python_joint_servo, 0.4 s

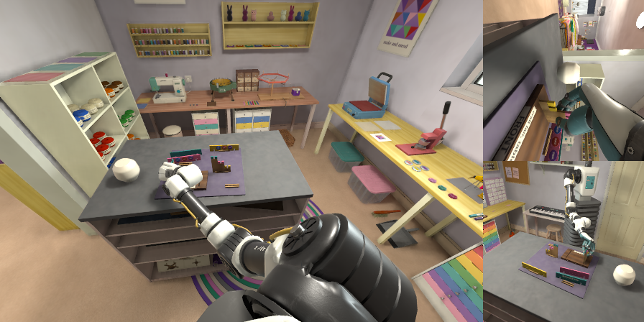R joints 26 6 77 10 -39 -62, 662 -290 65, 60 -48 -64, 71 69 14, 8, tips 15 35 124, 26 57 126, 7 59 125, -10 43 56, -22 42 51. Torso joints 419. Base. Head -49 41. Camera 42 -54 655, 49 -57 -66, -76 -65 1
arm.servo_j([0.449, 0.097, 1.352, 0.182, -0.678, -1.079])
arm.gripper.move(0.008)
arm.move_thumb(0.015, 0.035, 0.124)
arm.move_index(0.026, 0.057, 0.126)
arm.move_middle(0.007, 0.059, 0.125)
arm.move_ring(-0.010, 0.043, 0.056)
arm.move_little(-0.022, 0.042, 0.051)
torso.move(0.419)
base.move(0.000, 0.000, 0.000)
head.move(-0.858, 0.718)

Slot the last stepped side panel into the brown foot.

arm.gripper.move(0.032)
arm.move_thumb(0.015, 0.023, 0.124)
arm.move_index(0.024, 0.070, 0.126)
arm.move_middle(0.007, 0.071, 0.125)
arm.move_ring(-0.010, 0.041, 0.063)
arm.move_little(-0.022, 0.040, 0.056)
head.move(-0.857, 0.719)
